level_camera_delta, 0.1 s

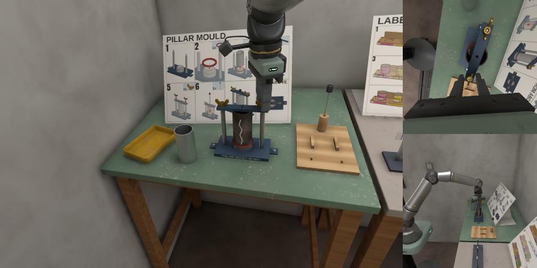R 120 306 554, 0 100 0, -11 0 99, 28. Camera 460, -6 57 82, 99 11 0

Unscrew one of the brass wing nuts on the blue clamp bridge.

R500500500500500500472
